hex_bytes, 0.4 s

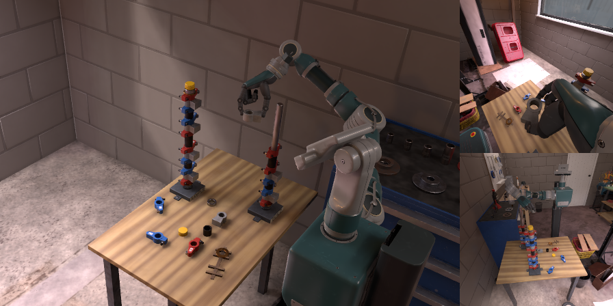R 122 783 1375, -4 87 -50, -100 -1 6, 33, tips 15 14 124, 14 78 125, 6 45 63, -10 42 56, -22 41 51. Base. Camera 1248, 4 57 82, 100 -6 0

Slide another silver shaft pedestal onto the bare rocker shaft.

6224FE4D666C7F5AC7D19800800800800800800800800800800800800800800800800800800
